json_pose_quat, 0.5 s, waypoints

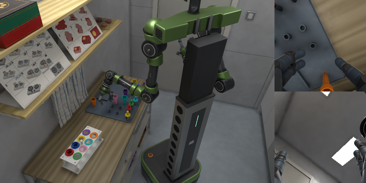R 303 -222 1352, 19 -1 98, -98 1 19, 126, tips 0 -75 146, 12 74 147, -12 74 147. L 385 445 913, -1 0 -100, -15 99 0, 58, tips 0 38 146, 12 -37 147, -12 -37 147. Base. Camera -906 925 2122, 67 -40 -63, -51 -86 1
{"right": {"position": [0.303, -0.222, 1.352], "rotation": [0.707, 0.072, 0.067, 0.701], "gripper": 0.126, "thumb": [0.000, -0.075, 0.146], "index": [0.012, 0.074, 0.147], "middle": [-0.012, 0.074, 0.147]}, "left": {"position": [0.385, 0.445, 0.913], "rotation": [0.006, 0.076, -0.997, 0.000], "gripper": 0.058, "thumb": [0.000, 0.038, 0.146], "index": [0.012, -0.037, 0.147], "middle": [-0.012, -0.037, 0.147]}, "base": [0.000, 0.000, 0.000]}

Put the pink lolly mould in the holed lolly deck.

{"right": {"position": [0.304, -0.222, 1.351], "rotation": [0.707, 0.071, 0.067, 0.701]}, "left": {"position": [0.473, 0.331, 0.898], "rotation": [0.003, -0.088, -0.996, 0.002]}}
